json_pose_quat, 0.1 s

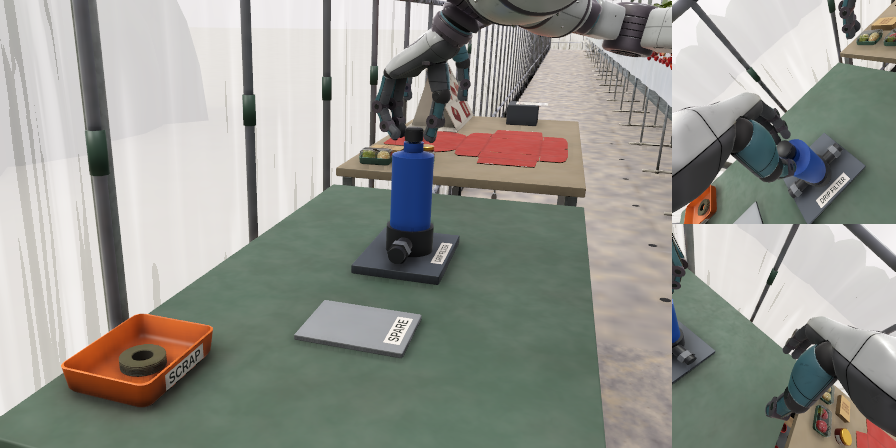R 778 -245 1026, 0 0 -100, 99 17 0, 94, tips 22 0 153, 30 115 155, 5 115 155. L 762 58 995, -1 0 -100, -95 31 1, 39, tips 22 -28 153, 34 -88 154, 9 -88 154. Base. Camera 556 1124 1171, 29 -91 -31, -95 -31 1
{"right": {"position": [0.778, -0.245, 1.026], "rotation": [0.001, 0.644, 0.765, -0.002], "gripper": 0.094, "thumb": [0.022, 0.000, 0.153], "index": [0.030, 0.115, 0.155], "middle": [0.005, 0.115, 0.155]}, "left": {"position": [0.762, 0.058, 0.995], "rotation": [0.005, 0.589, -0.808, -0.002], "gripper": 0.039, "thumb": [0.022, -0.028, 0.153], "index": [0.034, -0.088, 0.154], "middle": [0.009, -0.088, 0.154]}, "base": [0.000, 0.000, 0.000]}

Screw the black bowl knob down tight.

{"right": {"middle": [0.006, 0.116, 0.155]}, "left": {"position": [0.762, 0.057, 0.996], "rotation": [0.000, 0.736, -0.677, -0.002], "thumb": [0.022, -0.028, 0.154], "middle": [0.010, -0.088, 0.154]}}
